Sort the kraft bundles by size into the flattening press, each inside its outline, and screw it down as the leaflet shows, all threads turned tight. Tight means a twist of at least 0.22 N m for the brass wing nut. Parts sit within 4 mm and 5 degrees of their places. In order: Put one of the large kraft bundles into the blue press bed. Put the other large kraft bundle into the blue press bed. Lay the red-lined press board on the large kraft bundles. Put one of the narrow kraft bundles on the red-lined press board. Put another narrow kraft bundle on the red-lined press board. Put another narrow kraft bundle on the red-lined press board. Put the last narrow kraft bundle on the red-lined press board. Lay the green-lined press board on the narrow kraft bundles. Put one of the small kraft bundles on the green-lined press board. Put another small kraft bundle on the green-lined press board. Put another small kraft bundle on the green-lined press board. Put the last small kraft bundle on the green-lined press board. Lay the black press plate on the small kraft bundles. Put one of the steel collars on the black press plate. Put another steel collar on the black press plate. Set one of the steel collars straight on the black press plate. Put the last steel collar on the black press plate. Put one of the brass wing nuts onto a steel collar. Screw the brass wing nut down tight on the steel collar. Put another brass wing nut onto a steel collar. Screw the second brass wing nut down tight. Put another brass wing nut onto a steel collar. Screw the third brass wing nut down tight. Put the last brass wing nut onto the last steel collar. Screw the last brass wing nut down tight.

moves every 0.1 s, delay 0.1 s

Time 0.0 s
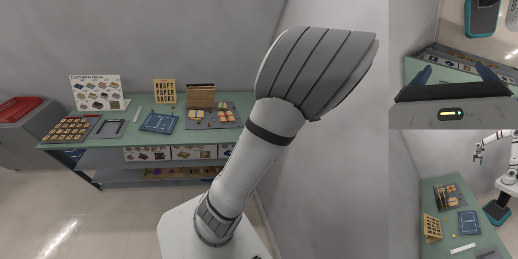C546 R598613359500600500409500458110e538520296

hold
R500497500
R500490500e500491500
R500481500e500482500
R500475500e500476500
R500473500e499477499
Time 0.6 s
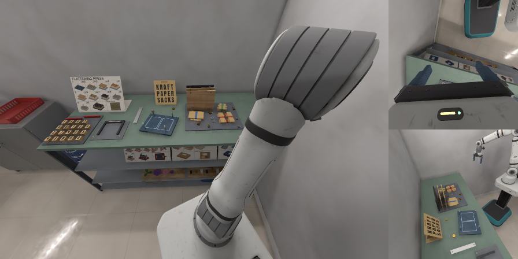C546 R598613359500600500409500458110e538522296

R500475500e499478499
R500479500e500479500
R500488500e502481502
hold
hold
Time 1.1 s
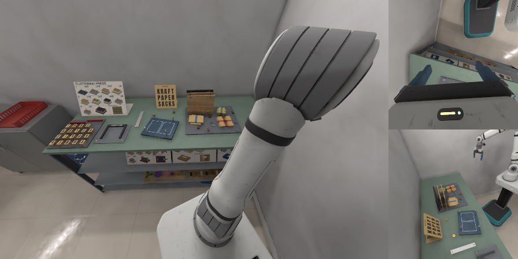C546 R598613359500600500409500458110e538521296

hold
hold
hold
hold
B505500496
B513500488
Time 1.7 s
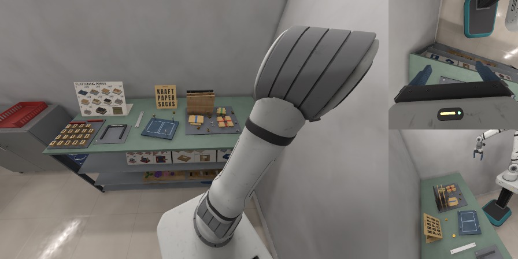C546 R598613359500600500409500458110e538520296

B522500477
B530499465
R500500501 B538499454
B546498443
R501500501 B551497436
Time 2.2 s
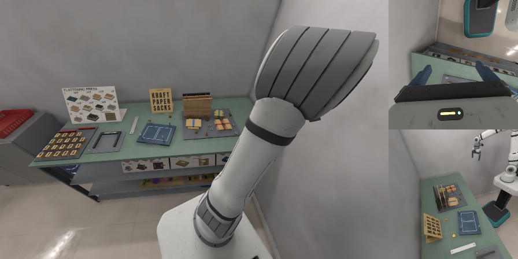C546 R598613359500600501409500458110e539520295

B554498431
R500500499 B555497427
B555495425
B552495426
B547495433
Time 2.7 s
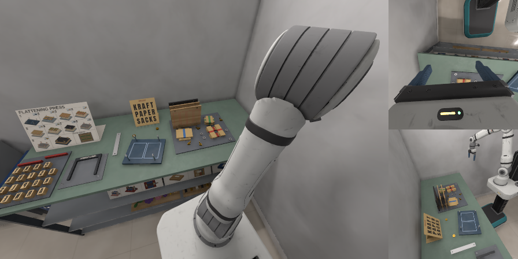C546 R599613358500600500409500458110e539520294

R500499498 B542494440
B535493453
B526493468
B515493482
R499498496 B507492498
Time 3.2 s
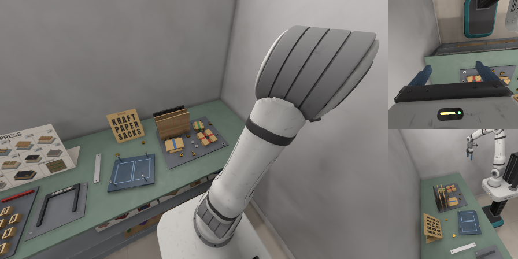C546 R599614358500600500409500458110e539521295

hold
R500500501
hold
hold
hold
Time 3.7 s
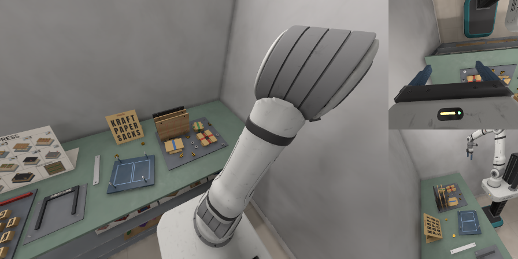C546 R598613359500600500409500458110e538520296

R498501501500501500500 B500500500
R488506504500504500500
R476512508500508500500
R463518511500513500500
R454522514500516500500
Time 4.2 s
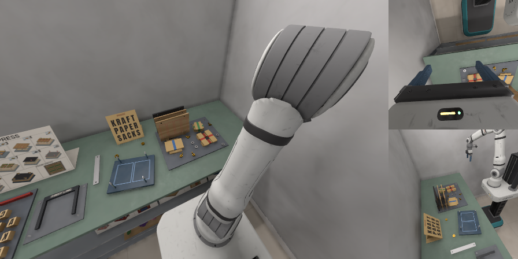C546 R592617361500600500406500465110e537520296

R449525516500518500500
R448526516500518500500
R449526516500518500500
R449526516500518500500
R448526516501518501500
